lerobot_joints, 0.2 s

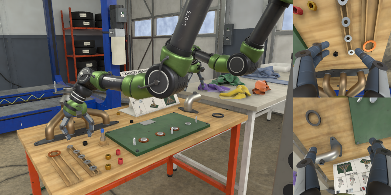R joints 1 19 87 -42 -108 -94, 567 -301 183, 0 0 -100, 17 98 0, 126, tips 0 -75 146, 12 74 147, -12 74 147. L joints 16 16 76 -32 -71 -116, 571 411 86, 3 -5 -100, 28 96 -4, 64, tips 0 42 146, 12 -40 147, -12 -40 146. Torso joints 689. Base. Camera -249 706 453, 76 -60 -25, -63 -78 -1
{"right_j1.pos": 1.3, "right_j2.pos": 18.8, "right_j3.pos": 87.4, "right_j4.pos": -41.7, "right_j5.pos": -107.6, "right_j6.pos": -93.9, "right_grip.pos": 100, "right_thumb_x.pos": 0.0, "right_thumb_y.pos": -74.9, "right_thumb_z.pos": 145.6, "right_index_x.pos": 11.5, "right_index_y.pos": 73.6, "right_index_z.pos": 146.7, "right_middle_x.pos": -11.5, "right_middle_y.pos": 73.7, "right_middle_z.pos": 146.7, "left_j1.pos": 16.1, "left_j2.pos": 15.8, "left_j3.pos": 75.8, "left_j4.pos": -32.0, "left_j5.pos": -70.5, "left_j6.pos": -116.4, "left_grip.pos": 51, "left_thumb_x.pos": 0.0, "left_thumb_y.pos": 41.6, "left_thumb_z.pos": 145.5, "left_index_x.pos": 11.5, "left_index_y.pos": -39.7, "left_index_z.pos": 146.8, "left_middle_x.pos": -11.5, "left_middle_y.pos": -40.2, "left_middle_z.pos": 146.5, "t1.pos": 689.5, "forward.pos": 0.0, "left.pos": 0.0, "turn_left.pos": 0.0}

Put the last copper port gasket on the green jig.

{"right_j1.pos": 1.3, "right_j2.pos": 18.8, "right_j3.pos": 87.4, "right_j4.pos": -41.7, "right_j5.pos": -107.7, "right_j6.pos": -93.9, "right_grip.pos": 100, "right_thumb_x.pos": 0.0, "right_thumb_y.pos": -74.8, "right_thumb_z.pos": 145.6, "right_index_x.pos": 11.5, "right_index_y.pos": 73.6, "right_index_z.pos": 146.8, "right_middle_x.pos": -11.5, "right_middle_y.pos": 73.6, "right_middle_z.pos": 146.8, "left_j1.pos": 22.0, "left_j2.pos": 26.5, "left_j3.pos": 57.0, "left_j4.pos": -34.4, "left_j5.pos": -61.0, "left_j6.pos": -116.4, "left_grip.pos": 52, "left_thumb_x.pos": 0.0, "left_thumb_y.pos": 41.4, "left_thumb_z.pos": 146.0, "left_index_x.pos": 11.5, "left_index_y.pos": -40.1, "left_index_z.pos": 146.7, "left_middle_x.pos": -11.5, "left_middle_y.pos": -39.6, "left_middle_z.pos": 146.7, "t1.pos": 689.5, "forward.pos": 0.0, "left.pos": 0.1, "turn_left.pos": 0.0}
